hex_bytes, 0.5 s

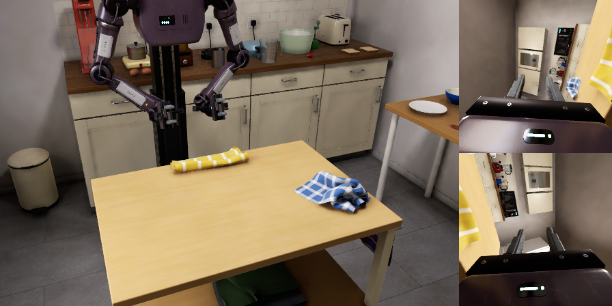R -226 602 1462, 42 -37 -83, -14 -93 35, 45. L -27 602 1542, 27 -37 -89, 14 93 -35, 44. Base. Camera 1597, 0 47 88, 100 0 0

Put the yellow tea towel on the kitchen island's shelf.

80E6007388008008009628119FE73480080080098F800800800
